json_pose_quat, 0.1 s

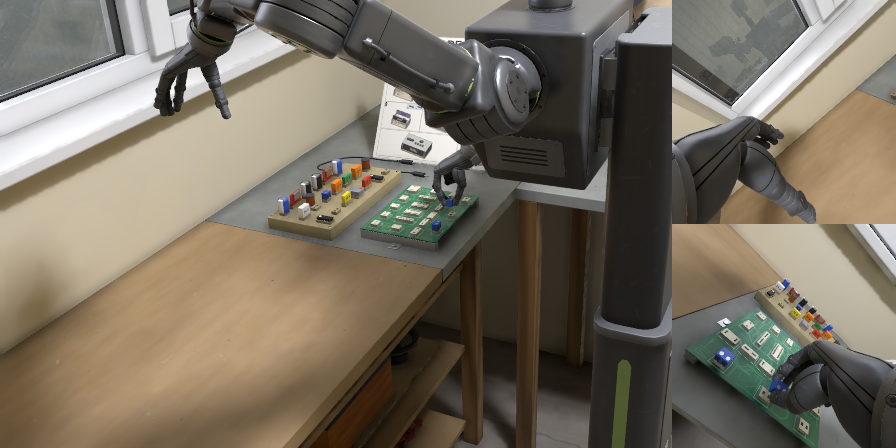R 330 -257 62, 0 0 -100, 100 -1 0, 9, tips 13 29 104, 20 50 106, 5 51 105, -8 35 47, -18 35 42. L 503 266 416, 0 0 -100, -100 0 0, 81, tips 13 10 103, 18 -89 104, 3 -90 105, -11 -90 102, -24 -88 86. Base. Camera -308 1170 796, 49 -75 -44, -86 -51 -9
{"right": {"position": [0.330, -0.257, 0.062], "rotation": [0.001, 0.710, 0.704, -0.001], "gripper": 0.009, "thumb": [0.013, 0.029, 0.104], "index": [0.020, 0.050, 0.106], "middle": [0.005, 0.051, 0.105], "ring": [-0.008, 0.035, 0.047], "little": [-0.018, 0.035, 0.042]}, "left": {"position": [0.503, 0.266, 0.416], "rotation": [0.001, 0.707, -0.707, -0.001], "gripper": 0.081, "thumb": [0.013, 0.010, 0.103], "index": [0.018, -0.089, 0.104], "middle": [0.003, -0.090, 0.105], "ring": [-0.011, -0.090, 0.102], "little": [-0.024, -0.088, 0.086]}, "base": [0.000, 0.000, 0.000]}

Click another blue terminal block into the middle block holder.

{"right": {"position": [0.328, -0.256, 0.056], "rotation": [-0.001, 0.710, 0.704, -0.001], "gripper": 0.000, "thumb": [0.013, 0.040, 0.102], "index": [0.019, 0.044, 0.104], "middle": [0.005, 0.046, 0.103], "ring": [-0.008, 0.035, 0.048]}, "left": {"position": [0.502, 0.266, 0.416], "rotation": [0.001, 0.707, -0.707, 0.000]}}
